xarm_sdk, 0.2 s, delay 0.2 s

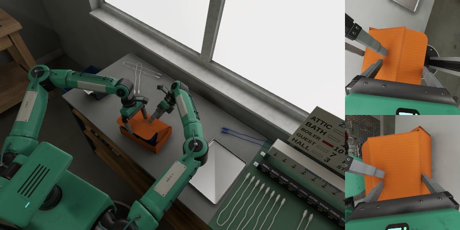R 624 -32 916, -66 34 -66, 72 8 -68, 110. L 525 1 966, -15 -37 -92, -99 6 14, 110. Base. Camera 46 -413 1888, 54 26 -80, 47 -88 4
right.set_servo_cartesian([624.1, -31.9, 916.3, -134.2, -17.4, 79.1])
right.set_gripper_position(850)
left.set_servo_cartesian([525.3, 1.2, 966.2, 171.3, -21.7, -90.2])
left.set_gripper_position(850)
base.move(0.0, 0.0, 0.0)

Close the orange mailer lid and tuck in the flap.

right.set_servo_cartesian([618.0, -29.5, 915.0, -135.1, -17.6, 79.6])
left.set_servo_cartesian([541.0, 1.2, 938.1, 189.3, -21.9, -96.2])
base.move(0.0, -0.1, 0.0)
